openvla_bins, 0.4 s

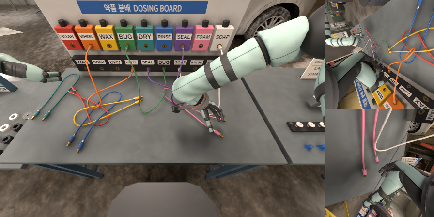R 205 59 461, 47 88 10, 65 -42 64, 79, tips 13 -12 103, 18 80 105, 3 78 105. L -348 -112 390, -1 -30 95, -95 -31 -11, 0, tips 15 -31 91, 15 -48 92, 5 -37 63. Base. Head 0 45. Camera 1327, 0 -58 -81

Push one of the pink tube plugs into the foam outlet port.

128 127 127 129 128 128 247 128 128 128 128 128 128 128 128 128 128 128 128 128 128 128 1 128 128 128 128 128 128 128 128 128 128 128 128 128 128
